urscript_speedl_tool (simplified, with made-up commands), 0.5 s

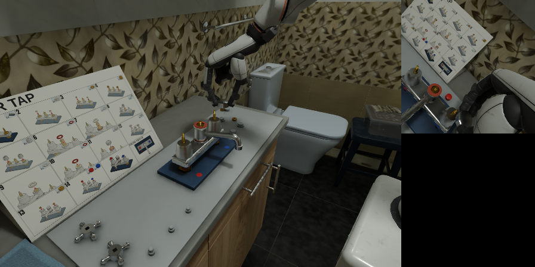R 64 279 662, 0 100 1, -95 -1 33, 26, tips 22 42 176, 34 89 178, 9 89 178, -14 61 80, -31 59 72. Base. Camera 453, -1 52 86, 100 2 0

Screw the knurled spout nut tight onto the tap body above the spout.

speedl(in_tool([0.158, 0.070, -0.010, 0.00, -0.01, -0.48]), a=5)
rq_move(235)
set_thumb([0.000, 0.000, 0.000])
set_index([0.000, 0.000, 0.000])
set_middle([0.000, 0.000, 0.000])
set_ring([0.000, 0.000, 0.000])
set_little([0.000, 0.000, 0.000])
set_base([0.000, 0.000, 0.000])
